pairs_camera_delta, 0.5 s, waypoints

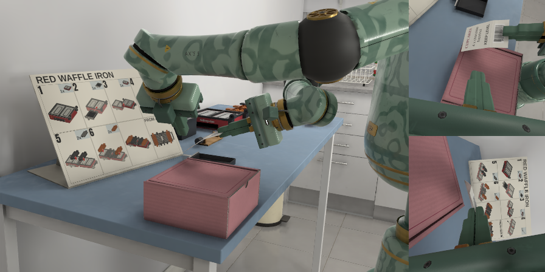R 45 -10 994, -90 25 37, -31 -95 -10, 0. L -45 -15 892, 20 57 80, 94 10 -31, 0. Base. Camera 391, 3 -97 -24

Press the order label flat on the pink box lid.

R: position x=+5 y=+18 z=-90 rotation rx=+0.7 ry=+4.6 rz=+1.3 | L: position x=+0 y=+0 z=+0 | base forward=+0 left=+0 turn_left=+0.0
